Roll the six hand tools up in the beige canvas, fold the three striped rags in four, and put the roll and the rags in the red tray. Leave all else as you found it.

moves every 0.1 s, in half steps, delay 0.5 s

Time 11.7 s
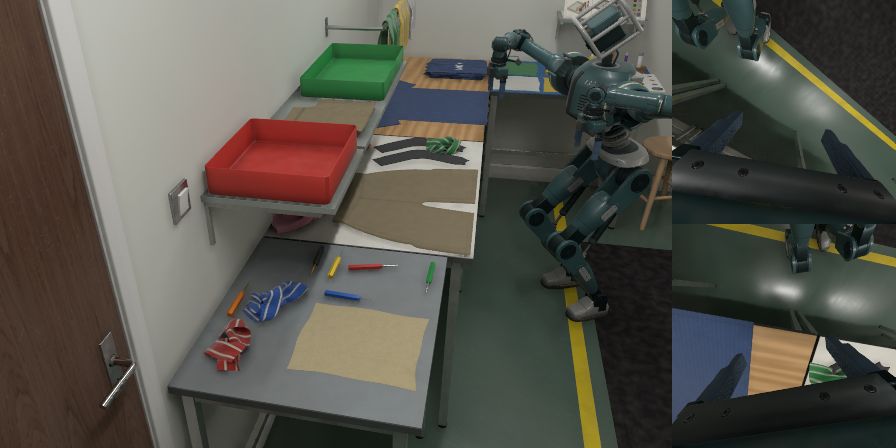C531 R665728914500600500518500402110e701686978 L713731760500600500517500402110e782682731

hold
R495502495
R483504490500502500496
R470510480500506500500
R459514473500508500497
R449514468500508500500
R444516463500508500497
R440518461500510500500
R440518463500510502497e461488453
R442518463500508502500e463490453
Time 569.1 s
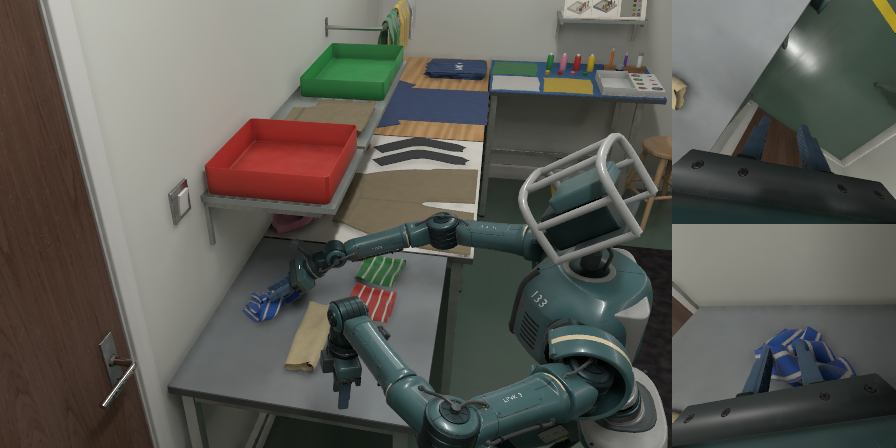C531 R444760599416553490488500599028e564717607 L495741481492600498520500402039e537693418

hold
hold
R499492490500500502500 L502500500502498498500
R499484476500500504500 L504502502505496495500
R498474462499500506500 L506502503509492491500
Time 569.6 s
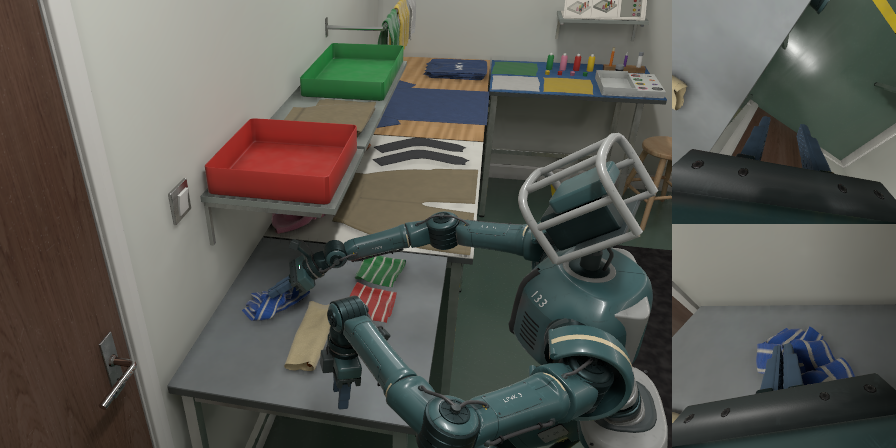C531 R444760599416553490488500599002e564717607 L495741481492600498520500402039e537693418

R498470451499500506500 L506502503511490489500
R498464443499500508500 L508502503514488487500
R497458437497500508500 L507502505514486485503
R499456437497500508500e497480494 L507502505514486484500
R499456437499498508500e495484491 L509504507516486484500e500506496
R499454441499496506500e495486489 L509502505516488486500e505510489
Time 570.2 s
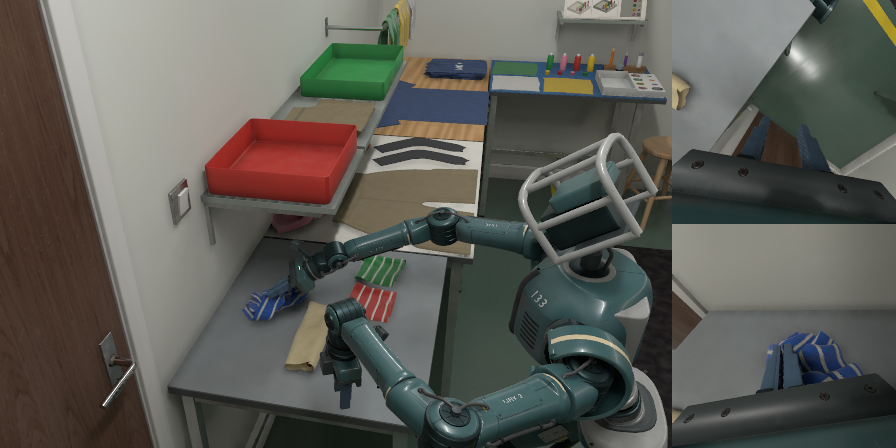C531 R444756593414550490488500599002e564714607 L495741482496600502525503403039e537694418

R501452442497496506500e493484489 L507500505516488486500e505514489
R503452442499494506500 L507502505514486485500e505512491
R503450442500494504500 L507502505514486485500
R503448442500494504500 L507502505514488485500
R503448442500494504500 L507502505516488486503
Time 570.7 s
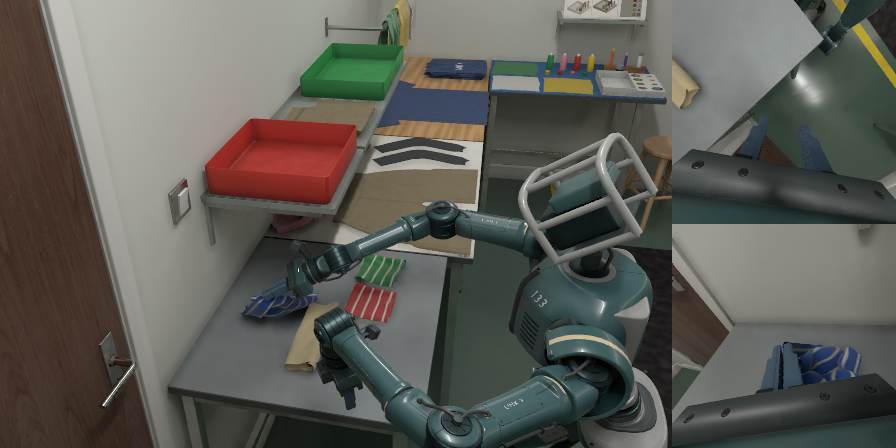C531 R443744576410543489487500599002e562707606 L498742483510598517538512408042e538696416

R504446450500494502500 L507500507516486486500
R509442457500494500500 L507500507516486486500
R514436465500494498500 L507500505514486485500
R515434472501494494500 L507500505514486484500
R517434476503494492500e505450491 L505500505516488486500
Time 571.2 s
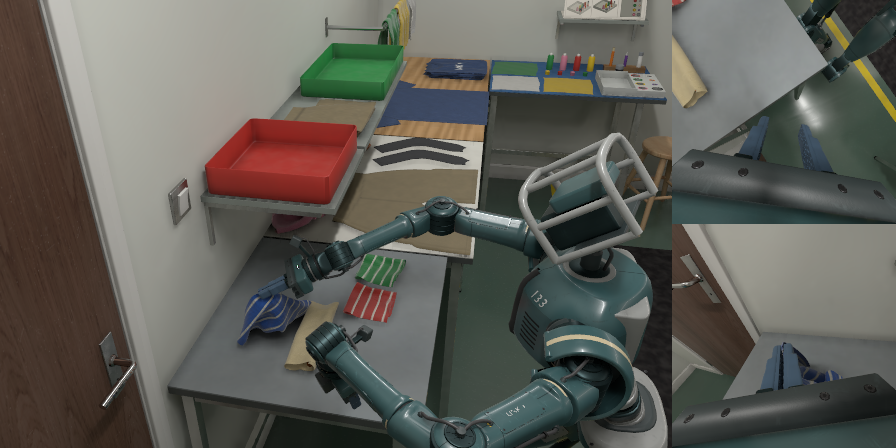C531 R444731560409539484482500598002e561702602 L500742485520593531551518416042e539700413

R519432476503494494500e505452491 L505500505516488486500
R519432476503494494500 L507500505514486485500
R521436478501494492500 L505500507514486485500
R531440479503494488500 L505500507514488485500
R542448483506496485500 L505500505514488485500
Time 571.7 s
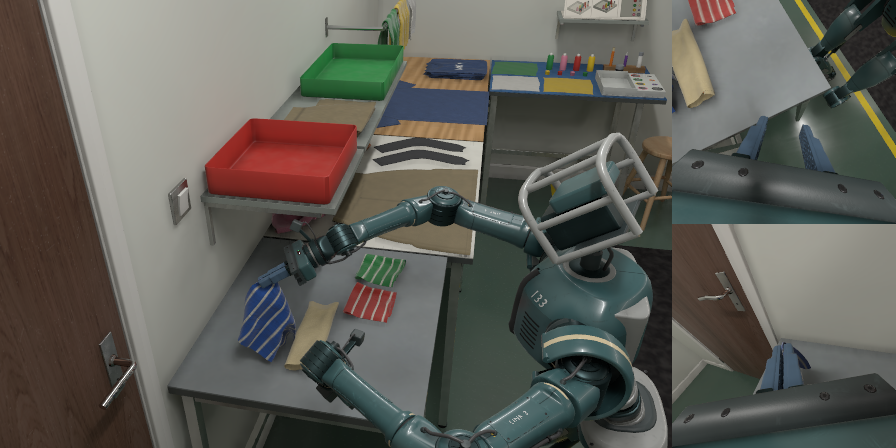C531 R447714550411541479477500597002e560693599 L502742486528584547564521426045e541703410

R556458486507498479500 L506500503516486486500
R565466491507500475500 L505498505516486486503
R569470492507500475500 L505500507516488484500
R569470492507500473500 L505500505514488484500
R567472494509500473500 L505498505514486485500
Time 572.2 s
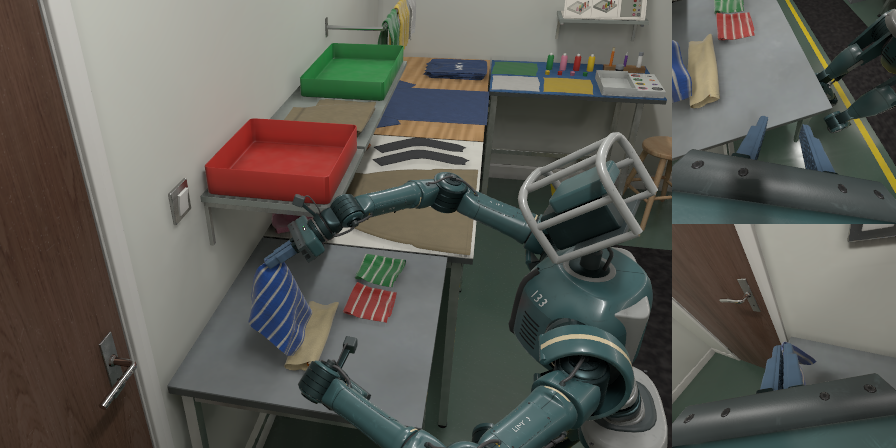C531 R454696543416549476472500596002e562682596 L503742488532572562575520437045e544707407

R569472494509500473500 L505498505516486486500
R573478494509500473500 L504498504516488486500
R575484497509500471500 L504500504514488485500
R578492501509500471500 L504500504514486485500
R580498503509500471500 L504498504516486486500
